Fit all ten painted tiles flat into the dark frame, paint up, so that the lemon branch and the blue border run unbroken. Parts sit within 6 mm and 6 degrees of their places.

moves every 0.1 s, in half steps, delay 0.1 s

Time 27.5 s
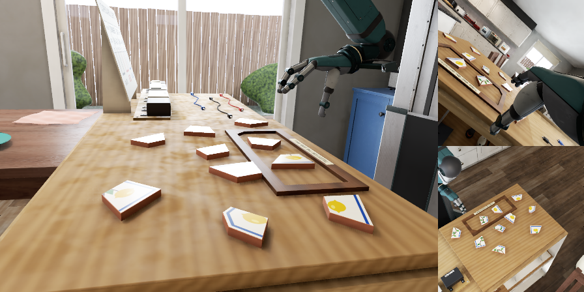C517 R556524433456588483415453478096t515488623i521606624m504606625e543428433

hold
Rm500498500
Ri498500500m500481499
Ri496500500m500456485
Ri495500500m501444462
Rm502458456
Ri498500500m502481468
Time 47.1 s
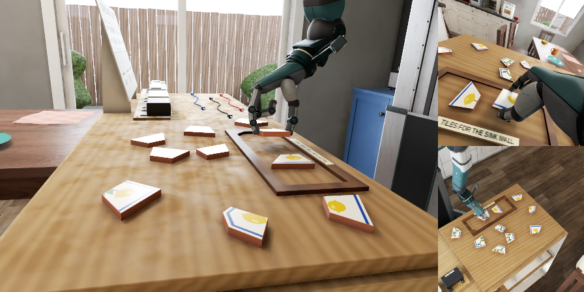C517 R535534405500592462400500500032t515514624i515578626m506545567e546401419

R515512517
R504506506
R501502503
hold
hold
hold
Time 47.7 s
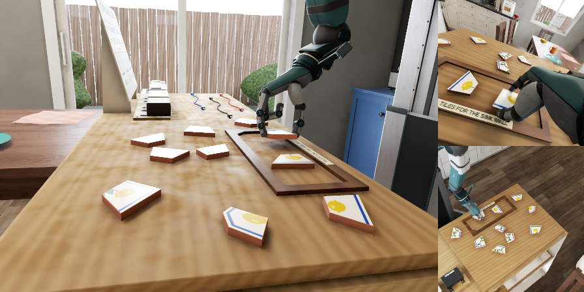C517 R537536407500593463400500500032t515514624i515578626m506545567e546403420

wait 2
R498506499502500494500
R497512497504502489500
R496514494504502484500
R495514496505502487500
R496508499503500493500
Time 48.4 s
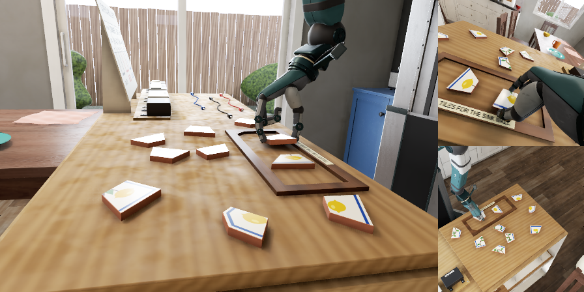C517 R537539407508594466400509501032t515514624i515578626m506545567e546402420

hold
hold
hold
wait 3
Rt500503500i500497500
Rt501500500i500499500
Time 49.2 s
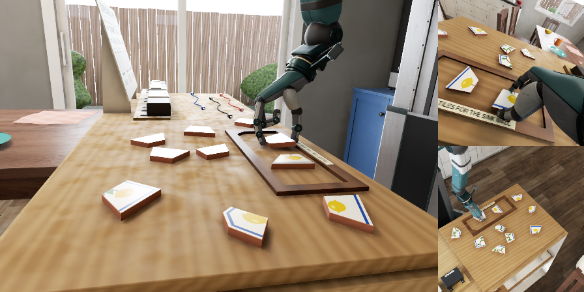C517 R537539407509594466401510501032t515514624i515578626m506545567e546402420

Rt500498500i500502500
Rt500496500i500504500
Rt500494500i500508500m500500502
Rt500497500i500506500m500499504
Rm500499505
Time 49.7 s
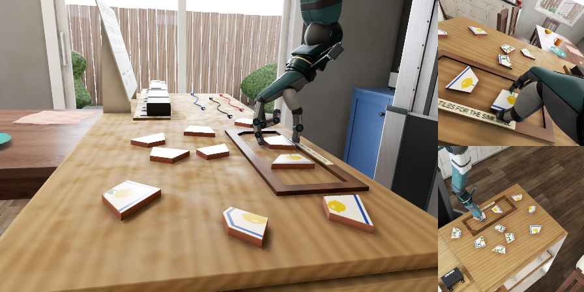C517 R537539407509594466401510501040t515509625i515584626m506544568e546402420

Ri500500499m500499505
R504500501
R507498505m500500502
R510498506
R513500505
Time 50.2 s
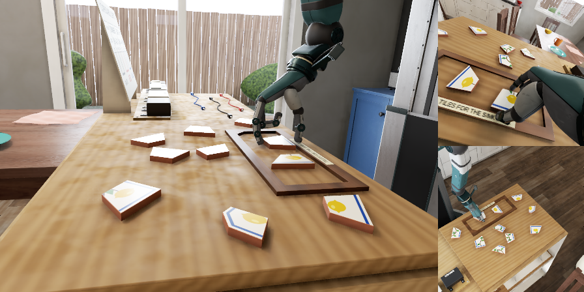C517 R538539407509594466401510501040t515509624i515585625m506543573e546402420

R516500504m500500501
R514500503
R508500501
R504500500
Ri501496501
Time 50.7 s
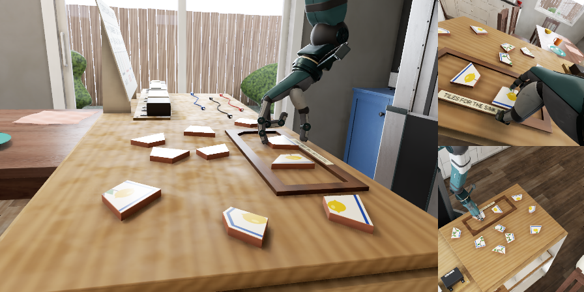C517 R541539408509594466401510501041t515509624i515588625m506543574e546402420

hold
Ri501495501
R500500500t500491500i500505501
R496498499i500507500
R489488500502498501500i500507500
R482476501505494504500i500503499
R474468507511486511500
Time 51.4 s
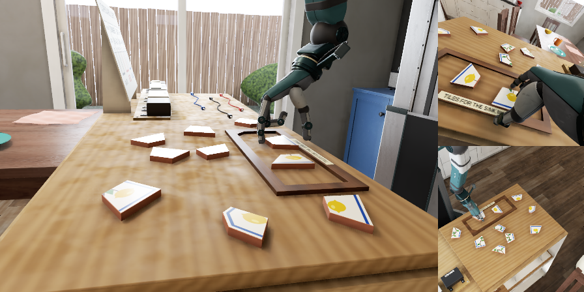C517 R539537408509594467400509500053t515500625i515594626m506543574e546399420

R460466514520472521500t500499500
R449468520529462529500
R444474523536456534500
R441480524539454537500
R442486526542454536500
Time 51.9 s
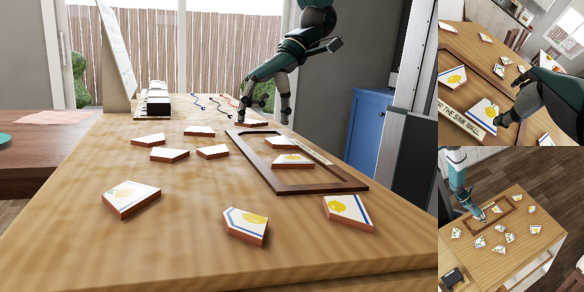C517 R526530413492599491406490469054t515499624i515594625m506543574e545393426

R442494526544456535500
R442502526546456536500
R444512527548458536500
R442518526550460537500
R446526528550464535500
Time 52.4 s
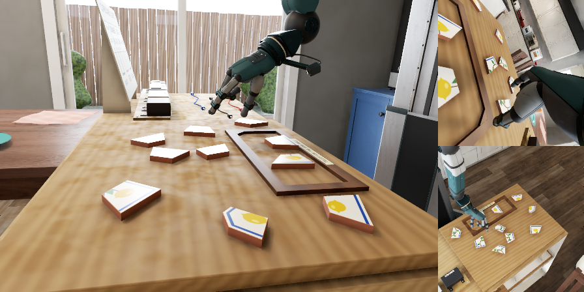C517 R509530421457588522432485428054t515499624i515594625m506543574e542399431

R449532525548468532500
R460530520541474527500
R473520515527484517500
R486512509515492510500
hold
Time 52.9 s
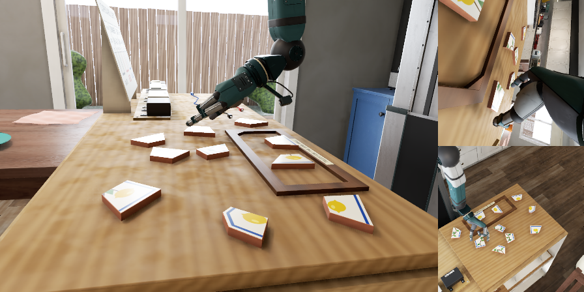C517 R497535427432564536453499412054t515499624i515594625m506543574e540411434

hold
hold
R500500500
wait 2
R500510500t500504500i500494500
R500520500
R500526500t500504500i500494500
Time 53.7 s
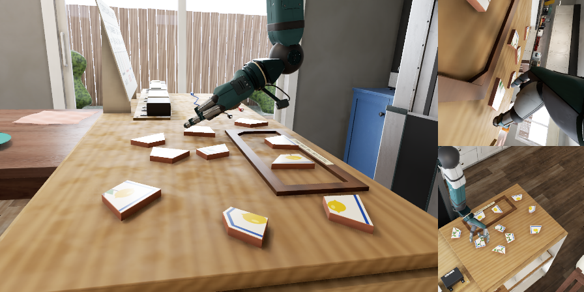C517 R497537427431563536453500412051t515501625i515591625m506543574e541414434

R500522500t500504500i500494500
R503514499t500504500i500494500
Rt500504500i500494500
Rt500504500i500495500
Rt500504500i500495500
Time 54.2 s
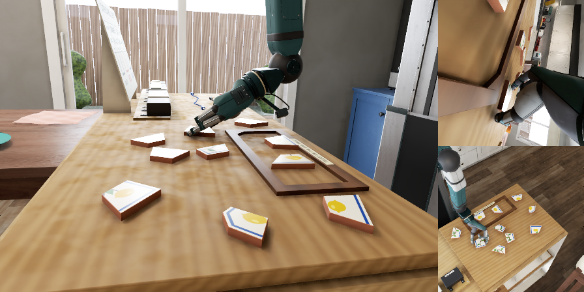C517 R497541427431563536453500411040t515507624i516582625m506543574e541417434

Rt500504500i500495500
Rt500499500i499500500
Rt500503500i500497500m500500499
Rt500505500i500495500m500500497
hold
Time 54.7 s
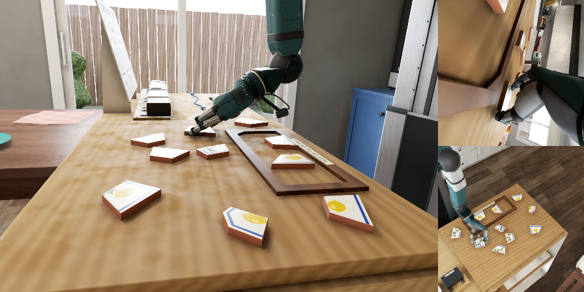C517 R497541427431563536453500411037t515509624i515580625m506543573e541417434

Rt500506500i500494500m500500497
R499500502501500498500m500500497
R497498501497504492500m500500497
R496496500490510483500i501494499m500500497
R493494501480522470500
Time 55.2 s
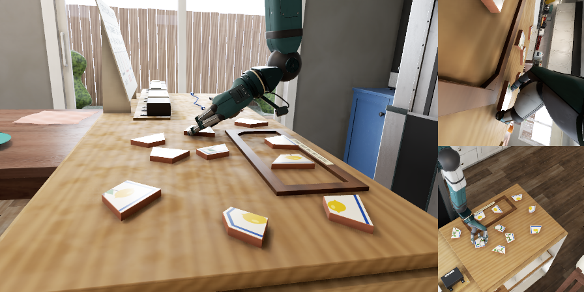C517 R497541427436568536450500413037t515509625i515579626m506543569e541414434

R493494501471532458500m500501498
R490494503464542455500
R490494503461550458500
R492496503460554465500
R492496503460556471500
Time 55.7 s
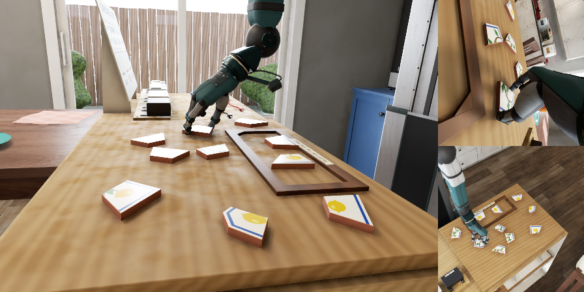C517 R496541427480595525420499440037t513509624i515579625m506544567e540403437

R493498506460558477500
R494498509458560481500
R499500508458562487500
R499500508457562494500t502506500
R501502509456560497500
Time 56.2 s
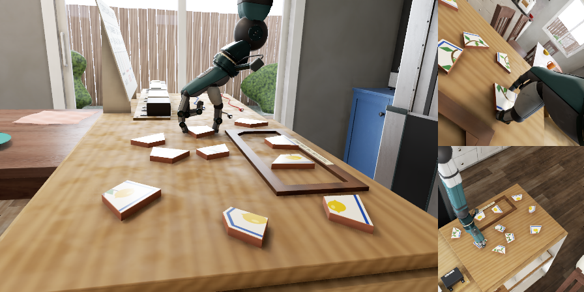C517 R496540428500600491400499492036t515510625i515578625m506544567e539402441

R503500510456558502500
R503496508458552507500
R504490506464542509500
R511478504478524506500
R523468501493506501500
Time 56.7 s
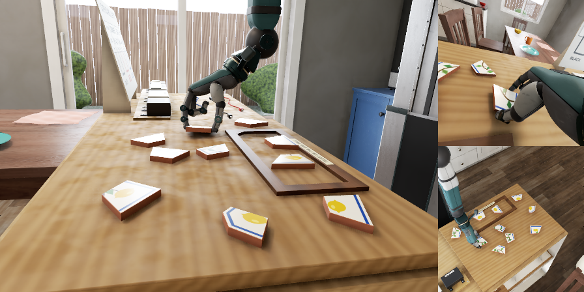C517 R497537428486591460406500534036t516510625i515578625m506544567e538403443

R552468493507490499500
R583474486514478497500
R607486480519470497500
R618498479521466496500
R609510481519466497500
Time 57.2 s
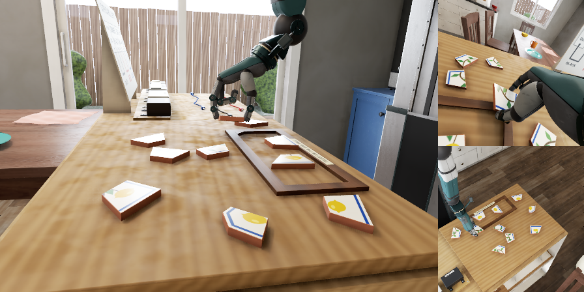C517 R520532426495595471401499514036t516510625i515578625m506544567e540396438

R589516482514472497500t499505500
R555516486510482497500
R526512493
R510508496501498498500
hold
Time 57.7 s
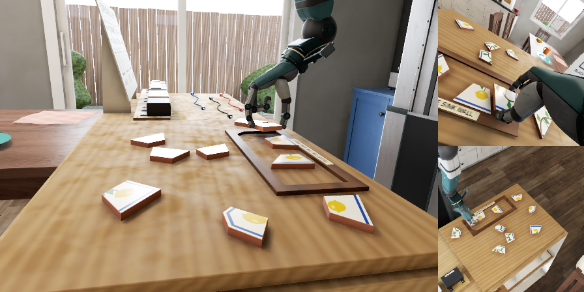C517 R534536424500597478400500499036t515510625i515578625m506544567e541400433

hold
hold
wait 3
R497506501501500496500
R493512501502502490500
R493514501501504487500
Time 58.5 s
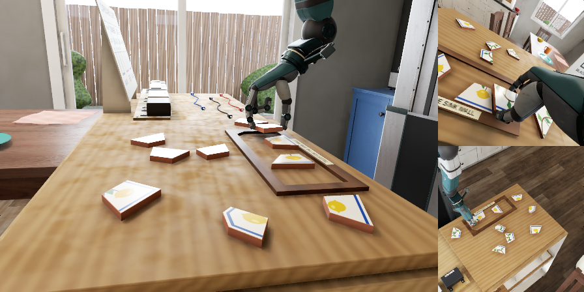C517 R533537423503598478400503499036t515510625i515578625m506544567e541400433

R494512500502504490500
R497508501500502494500
hold
hold
hold
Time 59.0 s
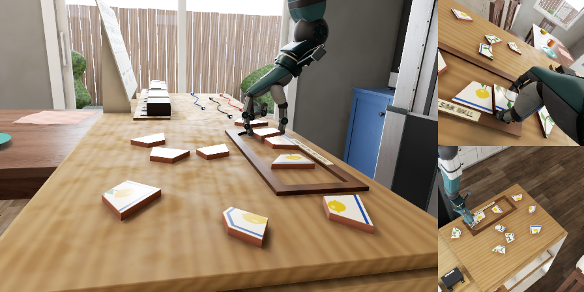C517 R533539424508597478400509502036t515510625i515578625m506544567e541400433

hold
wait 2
Rt500503500i500497500
Rt500499500i500499500
R498498499t500498500i500502500
Rt500496500i500504500
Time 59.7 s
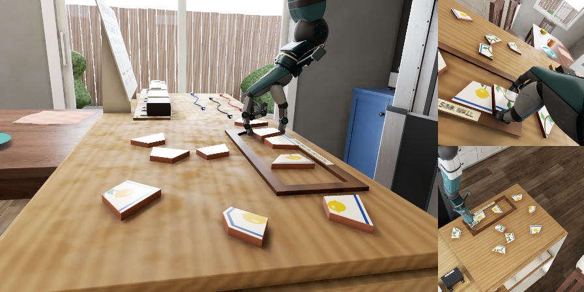C517 R532539424508597478400509502038t515509625i515579625m506544567e541400433

Rt500494500i500510500m500500502
Rt500497500i500508500m500499504
Rm500499505
Rm500499505
R503500497500498500500t500501500
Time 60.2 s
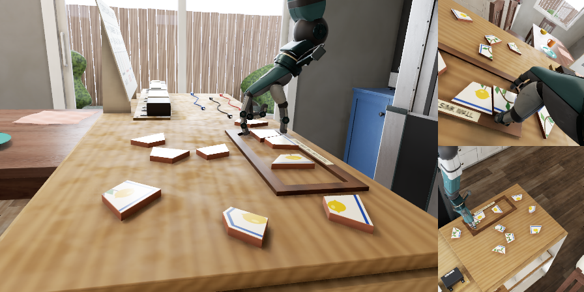C517 R532539423508597478400509502045t515505625i515588625m506543572e541399433

R509500493500496500500m500500502
R512500492500496500500
R514500493500496500500
R517500496
R518500499500498500500m500500501
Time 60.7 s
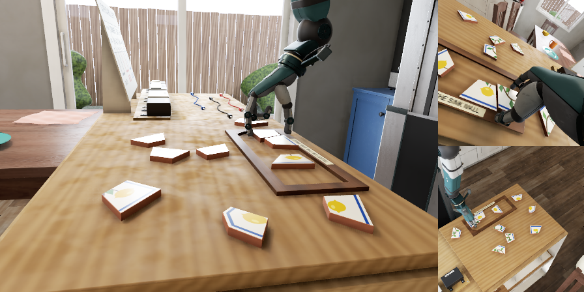C517 R536539422509597479400509499045t515505625i515588625m506543574e542400431

R514500501
R512500503
R508500501
hold
Ri499497501
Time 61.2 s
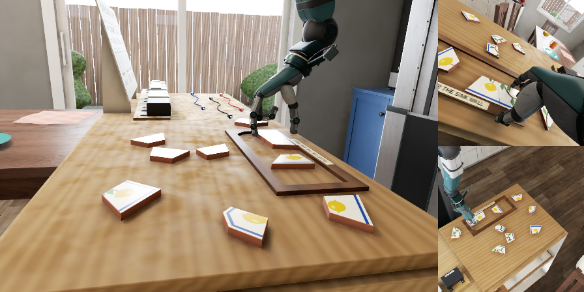C517 R538539422509597479400509498046t515506625i515591625m506543575e542400430

Ri499496501
Ri500495501
Rt500502500m500500499
R497498501t501504500i501493500m500500497
R494490498502498501500
R492478493504492501500i500494500m500500497
R495472481508480507500t500497500i499500500m500500502
R499470465513466516500
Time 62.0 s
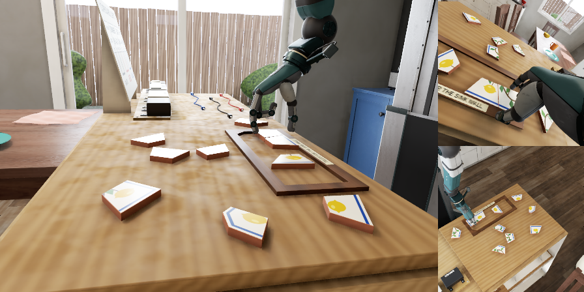C517 R537536421508598481400507494040t516509625i515585626m506543571e543396429

R502474453517452522500i500503500
R504480446522444526500
R508484443523440529500
R510488442524440531500
R510492442524440531500
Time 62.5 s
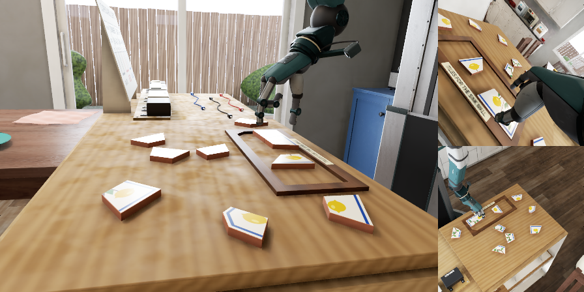C517 R537530408487599502419490443045t515506625i515588626m506543574e549394417

R510496442525442534500
R510500442524444538500
R510506444523444539500
R512512444525446540500
R512518444524448542500
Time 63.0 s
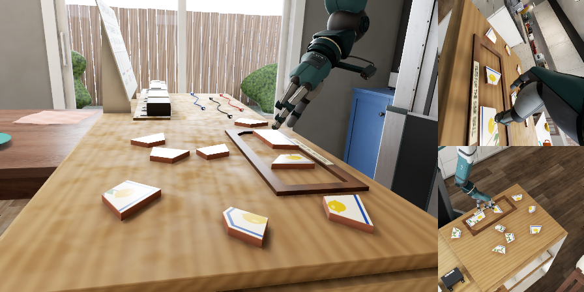C517 R538530394454589508459487410045t515506625i515588626m506543574e556400405

R511522446522452541500
R510528448522454541500
R508524458518464535500
R507518471511476526500
R504510484506488513500
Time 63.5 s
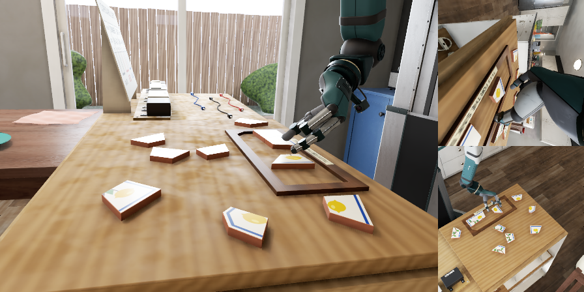C517 R539535381424565499500499400045t515506625i515588626m506543574e563412397

hold
hold
R502500501500500500500
hold
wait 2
R500510500t500503500i500496500
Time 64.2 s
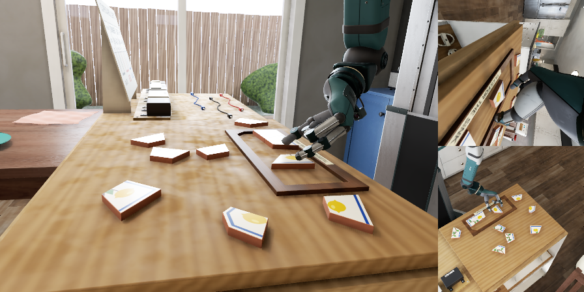C517 R539536380422563497504500400045t515506625i515588626m506543574e563413396

R500520500
R501524498t500503500i500496500
R500522500t500503500i500496500
R500514500t500503500i500496500
Ri500495500
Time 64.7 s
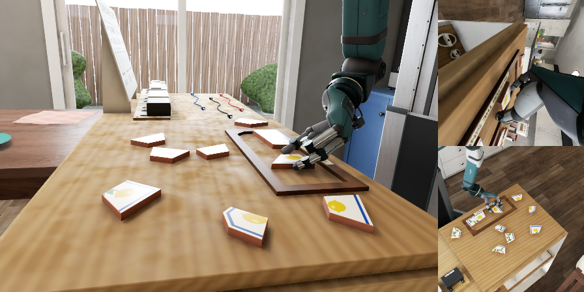C517 R539541380422563497504500400038t515510625i515582626m506543574e563418397

Rt500503500i500495500
Rt500503500i500495500
Rt500503500i500495500
Rt500504500i500495500
Rt500504500i500494500
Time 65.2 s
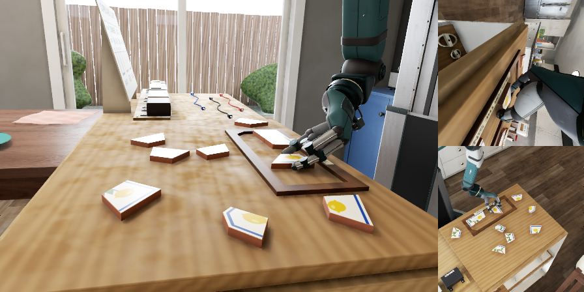C517 R539541380422563497504500400030t515513625i515575626m506543574e564418396

Rt500499500i500499500
Rt500503499i500496499m500500499
Rt500505499i500494499m500500497
R500498500t500507499
R500494500m500500497
R500488500i501494499m500500497
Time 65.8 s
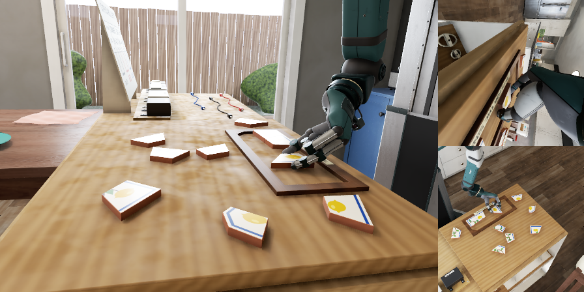C517 R539541380422563497504500400029t515514624i515573626m506543571e563418396

R494478498m500500497
R481472493500502500500m500500497
R454472481500506500500
R429478472500508500500
R407488463499508502500
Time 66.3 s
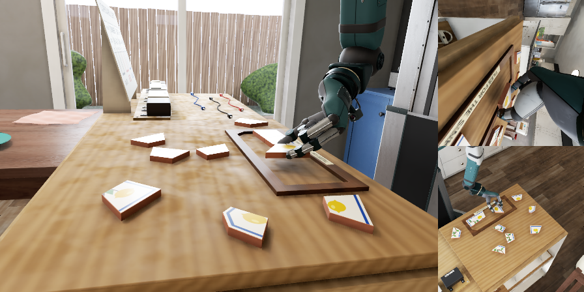C517 R532535377422563499501500400029t515514624i515573625m506543567e561410398

R398502459500508500500
R408514461500508500500
R428520471500506500500
R457524483
R482524491
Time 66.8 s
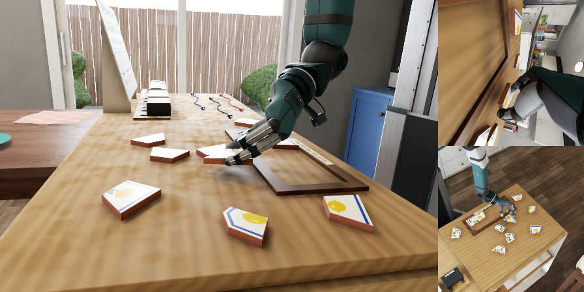C517 R509538368422562504495500400029t515514624i515573625m506543567e558415402

R495518496
R501510498
R502504501
hold
hold
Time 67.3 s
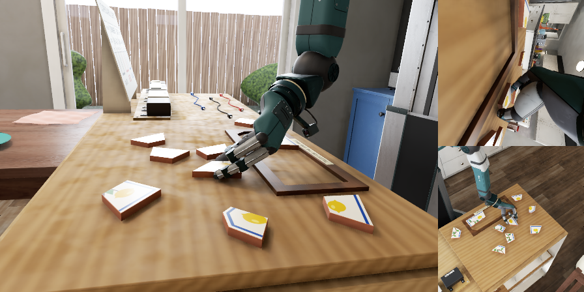C517 R508541367422562504495500400029t515514624i515574626m506543567e558417402

Rt500503500i500497500
Rt500501500i500499500
Rt500498500i500502500
Rt500496500i500504500
Rt500494500i500509500m500500502
Rm500500504
Rt500499500m500500505
Rt500502500i500501500m500500504
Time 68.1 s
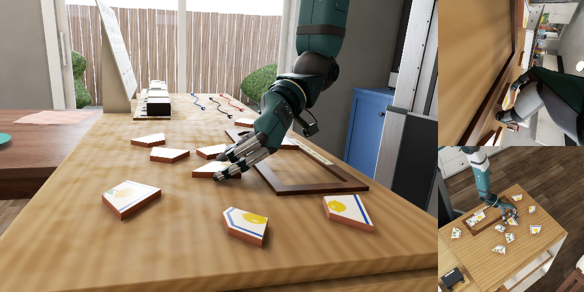C517 R508541367422562504495500400039t515508624i515583626m506543571e558417402

Rm500500503
hold
hold
R500490500498502499500t500495500i500506500
R503480499497502497500m500500501
R509468493489508489500
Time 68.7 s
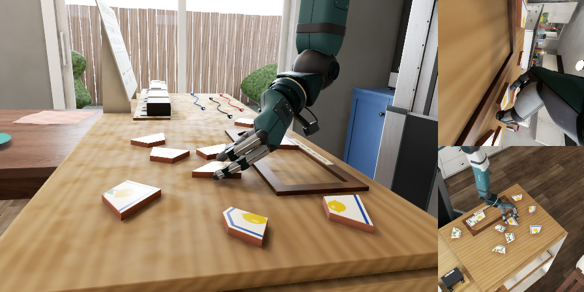C517 R509539367423563504494499400042t515507624i515587626m506543574e558415402

R517458483476514480500
R527456476465522469500
R533462470457528461500
R536468469452532457500
R539472468451532455500
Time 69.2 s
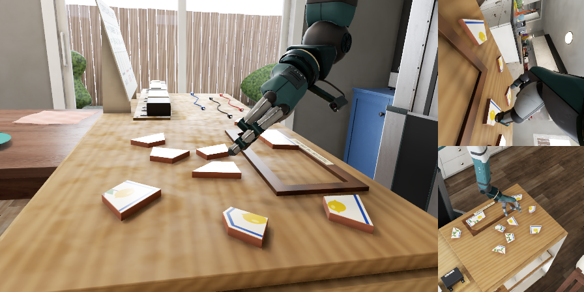C517 R518529360448585492465470411045t515506624i515588626m506543574e560404399

R539480468451532455500
R539486468452532453500
R538494470452532453500
R538500470452532453500
R540508471455532452500
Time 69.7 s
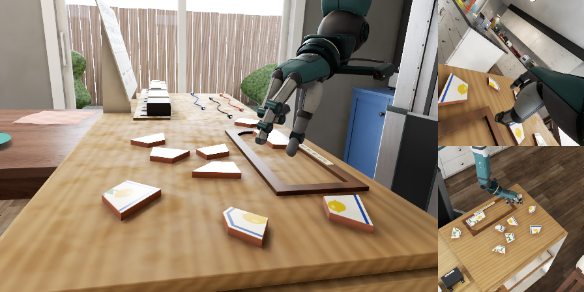C517 R528526351478591466430461441045t515506624i515588626m506543574e564402396

R540514469455530450500
R540520469455530450500
R540528471455530450500
R540532471457528451500
R536532474462526455500
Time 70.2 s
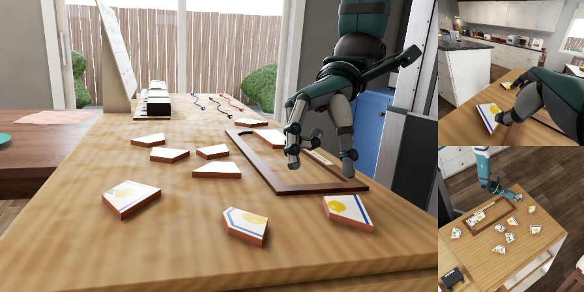C517 R540532342504575433404484476045t515506624i515588626m506543574e569412391

R527526481473518465500
R516518487483512478500
R509508495491506490500
hold
hold
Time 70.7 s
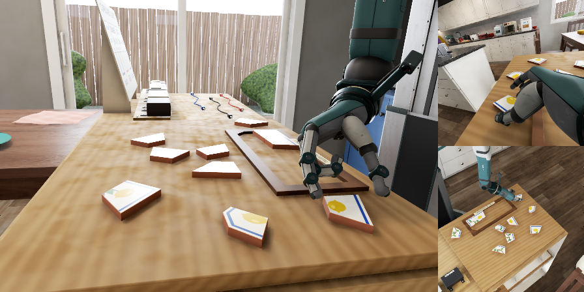C517 R545536338510562422401500487045t515506624i515588626m506543574e572417390

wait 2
R500510500t500506500i500497500
R500522500
R499526502i500497500
R499522502t500505500i500496500
R499512502
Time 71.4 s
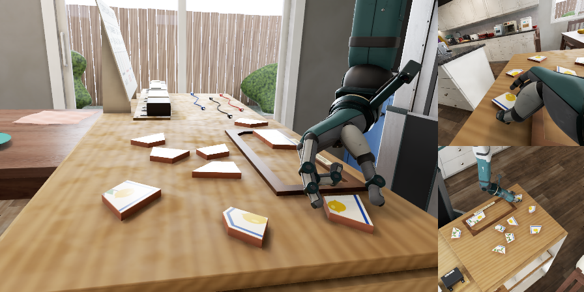C517 R545540338510563423401500487038t515511624i515585626m506543574e572422390

Rt500503500i500496500
Rt500503500i500496500
Rt500503500i500496500
Rt500503500i500495500
Rt500503500i500495500
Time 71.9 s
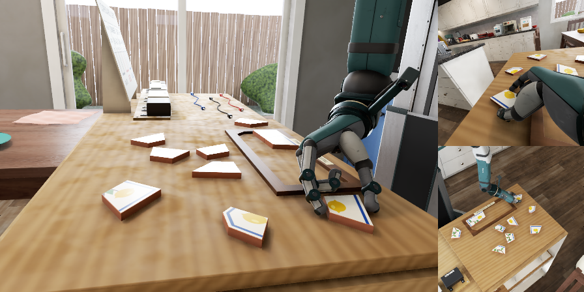C517 R545541338510563423401500487030t515516624i515579626m506543574e572423390

Rt500504500i500494500
Rt500499500i500499500
Rt500503500i501496499m500500499
Rt500505499i501495499m500500497
Rt500506499i500494499
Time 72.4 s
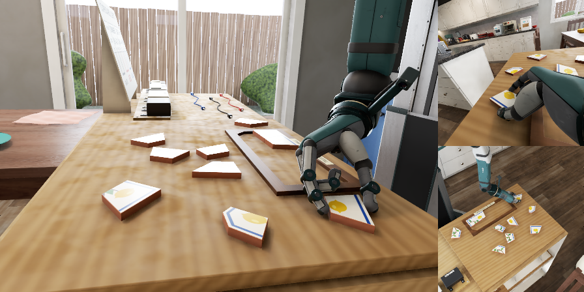C517 R545541338510563423401500487028t516516624i516576625m506543573e572423390

R501500498508496501500t500506499m500500497
R499498497520490504500m500500497
R498496495536480508500m500500497
R497494492549470511500m500500497
R500494489554460515500
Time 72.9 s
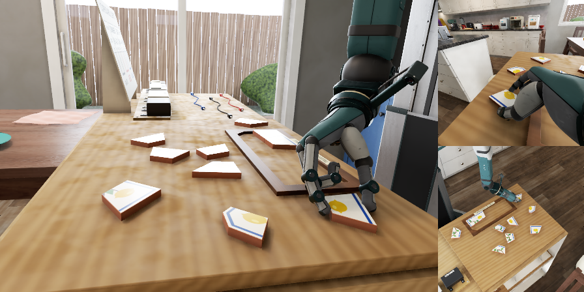C517 R544541338515580442403499474027t517517624i515575625m506543569e571414389

R500496489553454519500
R502496490549448524500t498505500m500501498
R502498490543446526500
R503496493536446527500
R504494495530446527500
